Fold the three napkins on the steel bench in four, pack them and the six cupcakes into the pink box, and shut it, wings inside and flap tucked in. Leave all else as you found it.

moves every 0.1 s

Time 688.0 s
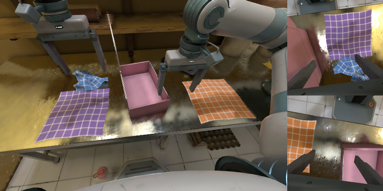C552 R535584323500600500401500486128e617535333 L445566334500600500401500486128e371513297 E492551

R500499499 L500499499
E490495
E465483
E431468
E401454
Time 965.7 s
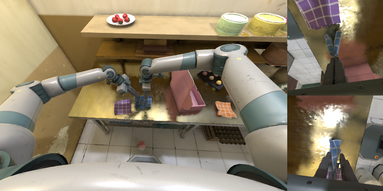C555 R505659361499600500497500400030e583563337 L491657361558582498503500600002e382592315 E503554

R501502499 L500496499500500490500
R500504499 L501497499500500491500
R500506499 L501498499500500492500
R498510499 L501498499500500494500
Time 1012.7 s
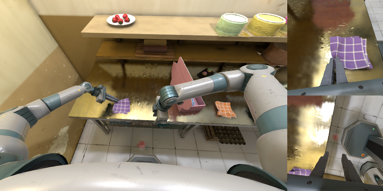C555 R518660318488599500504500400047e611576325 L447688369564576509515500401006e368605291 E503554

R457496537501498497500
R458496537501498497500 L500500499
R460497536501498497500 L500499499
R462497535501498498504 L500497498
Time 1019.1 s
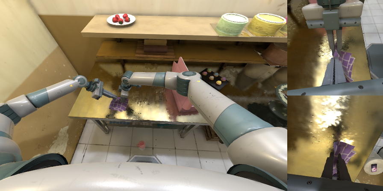C555 R459679364471596500500500400010e554590332 L448668364563577510515500401002e361595288 E503554

R506477493500499499500 L504479493500500499500
R507477492499499498500 L504479493500501498500
R509475491500500496500 L506478492500501496500
R510474491500500494500 L507476491501502495500
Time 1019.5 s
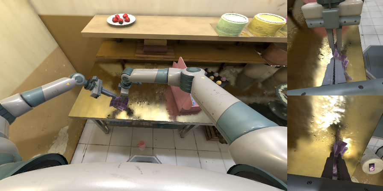C555 R460671362472596500501500400010e557586333 L450661362565575509514500401002e358592287 E503554

R512473491500500492500 L508476491501502494500
R512473491500500490500e491474508 L508475491501503493500
R512474491499500490500 L509476491501503492500
R512474491500500489500 L509477491501503491500
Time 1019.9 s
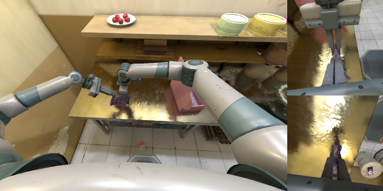C555 R464662359482598500501500400010e556578336 L452653360571570508511500401002e356591285 E503554

R512476492500500490500 L508479492501503492500
R510479492500500491500 L508481493501502493500
R509483494500500492500 L506484494500502494500
R507487496500500494500 L505488495500501495500
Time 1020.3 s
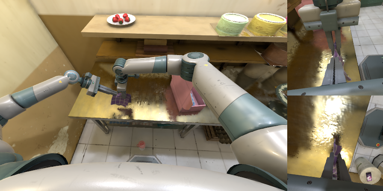C555 R467655357493600500501500400010e554571338 L455646358577563507509500400002e355590283 E503554

R505491497 L503493496
L502496498
hold
hold
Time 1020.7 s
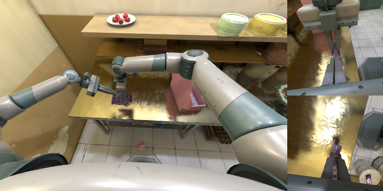C555 R468653356496600500501500400010e553569338 L455645357579561506508500400002e355591283 E503554

hold
hold
hold
hold
hold
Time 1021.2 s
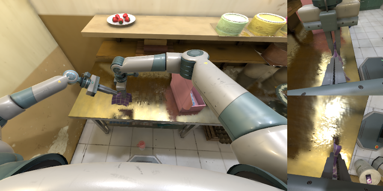C555 R468653357496600500501500400010e553569338 L455645357579561506508500400002e355591283 E503554

R501512499 L501511500
R501524500 L501524501
R501535501 L501535501e510515504
R501536503 L501537502
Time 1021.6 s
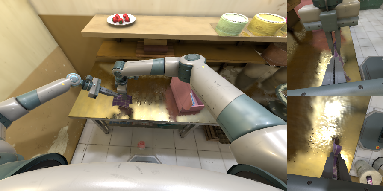C555 R468661357496600500501500400010e552573337 L455653358579561506508500400002e357594283 E503554

R501531507 L501531506
R501525510 L501525510
R502519513 L501519513
R502517514 L502518514
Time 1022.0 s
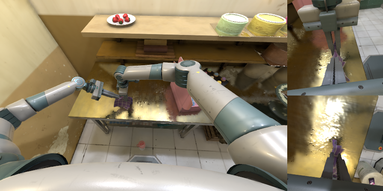C555 R468670361496600500501500400010e550579335 L455662361579561506508500400002e361599285 E503554

R502517514 L502517514
R501518514 L501517514
R501517515e486509495 L501517514
R501516514500500500512e487508494 L501516514
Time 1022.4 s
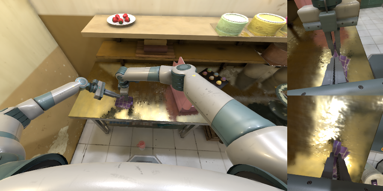C555 R468676366496600500501500400013e546583333 L456668366579561506508500400002e365603288 E503554

R500511509e489506495 L502511510
R499506504500500501500e491505497
R496502501501500503500
R493501500501500506500
